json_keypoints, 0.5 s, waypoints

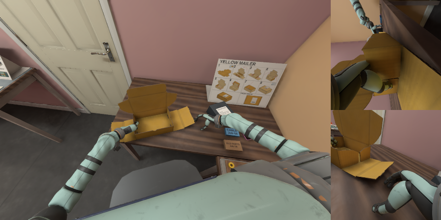R 360 -319 818, -7 53 -85, 99 12 0, 56, tips 13 5 104, 18 74 105, 3 73 105. L 452 83 829, 75 -14 -65, -1 97 -23, 0, tips 11 -34 104, 18 -42 105, 4 -46 105. Base. Head -14 52. Camera 84 -20 1453, 56 -15 -81, -24 -97 1
{"right": {"points": [368.3, -382.2, 919.3, 322.8, -323.2, 817.9, 397.9, -314.1, 817.7], "thumb": [12.5, 5.1, 104.3], "index": [18.0, 73.6, 105.1], "middle": [3.0, 73.2, 105.4]}, "left": {"points": [362.9, 100.4, 907.2, 452.3, 92.8, 826.9, 452.6, 73.3, 831.6], "thumb": [11.5, -34.2, 104.3], "index": [18.4, -42.2, 105.5], "middle": [4.4, -45.7, 105.3]}, "base": [0.0, 0.0, 0.000], "head": [-0.244, 0.908]}

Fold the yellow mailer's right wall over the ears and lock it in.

{"right": {"points": [374.9, -346.7, 926.7, 329.2, -288.2, 825.1, 404.5, -278.9, 824.9], "thumb": [12.4, 5.5, 104.4], "index": [17.7, 73.2, 105.0], "middle": [3.1, 73.2, 105.2]}, "left": {"points": [358.5, 99.5, 894.8, 451.1, 91.9, 818.0, 451.0, 71.7, 822.8], "thumb": [16.7, -61.2, 90.3], "index": [15.3, -23.7, 96.0], "middle": [4.4, -35.4, 100.6]}, "base": [0.1, -0.3, 0.001]}
